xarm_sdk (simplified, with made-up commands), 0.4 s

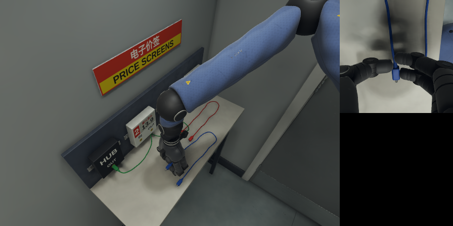R 679 -201 855, -3 0 -100, -100 8 3, 5, tips 0 -17 158, 15 6 160, -15 16 160. Camera 428 76 1597, 46 -48 -75, -73 -69 0
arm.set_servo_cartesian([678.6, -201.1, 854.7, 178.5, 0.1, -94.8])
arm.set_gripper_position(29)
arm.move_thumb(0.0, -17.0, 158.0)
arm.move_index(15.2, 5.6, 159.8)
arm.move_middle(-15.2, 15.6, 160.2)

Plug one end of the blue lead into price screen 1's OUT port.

arm.set_servo_cartesian([700.3, -279.4, 897.1, 179.1, 0.5, -117.8])
arm.set_gripper_position(0)
arm.move_thumb(0.0, -13.4, 156.6)
arm.move_index(15.2, 2.9, 158.4)
arm.move_middle(-15.2, 11.4, 158.7)
